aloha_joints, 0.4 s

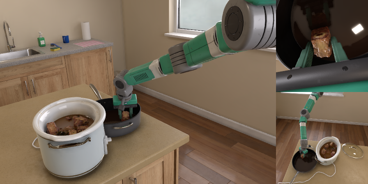R joints 57 65 -98 38 63 -55 57, 528 -428 49, 15 -28 -95, 89 45 1, 40. Torso joints 397. Base. Camera 33 630 640, 34 -86 -37, -93 -35 -4
[1.002, 1.139, -1.707, 0.672, 1.104, -0.954, 0.986, 0.36, 0.397, 0.000, 0.000, 0.000]

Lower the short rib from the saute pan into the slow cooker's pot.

[1.133, 1.269, -1.720, 0.986, 1.111, -1.113, 1.048, 0.32, 0.397, 0.000, 0.000, 0.000]
